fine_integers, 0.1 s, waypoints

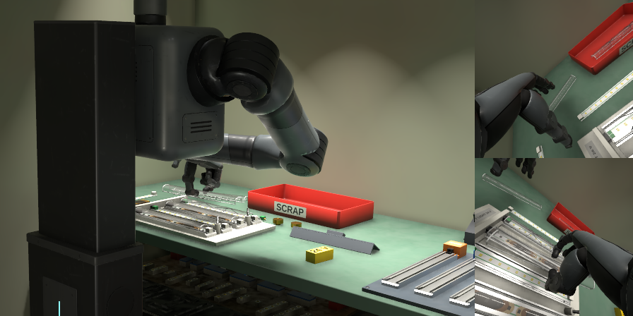R 375 162 943, 1 0 -100, 99 -11 1, 13, tips 17 26 108, 26 65 109, 6 45 64, -14 43 57. L 541 362 986, 1 -1 -100, -99 11 -1, 96, tips 17 13 122, 29 -106 123, 6 -107 125, -18 -107 121. Base. Camera -890 -1035 1331, 75 64 -16, 65 -76 2
37511,16183,94324,23283,20946,115,1263,1722,2590,10787,2558,6486,10923,560,4519,6352,-1353,4251,5654,54052,36227,98570,20992,-23357,139,9600,1686,1265,12195,2906,-10598,12349,560,-10711,12452,-1799,-10700,12100,0,0,0

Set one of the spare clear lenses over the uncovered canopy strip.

35933,18251,93634,23809,20308,106,0,1824,3239,10521,2509,5640,10548,560,4525,6350,-1342,4255,5646,53978,36238,98602,21109,-23229,114,9600,1683,1260,12197,2906,-10594,12350,560,-10686,12460,-1799,-10704,12098,18,0,4
